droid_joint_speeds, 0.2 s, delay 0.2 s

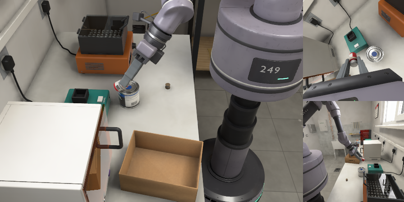R joints 65 42 128 12 -30 -134, 231 -459 156, 21 -54 -81, -91 20 -37, 27. Torso joints 323. Camera 914 -352 725, -72 -3 -69, -5 100 0

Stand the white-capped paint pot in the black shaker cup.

[0.07, 0.00, -0.31, 0.03, 0.63, 0.25, 1.00, 0.000]
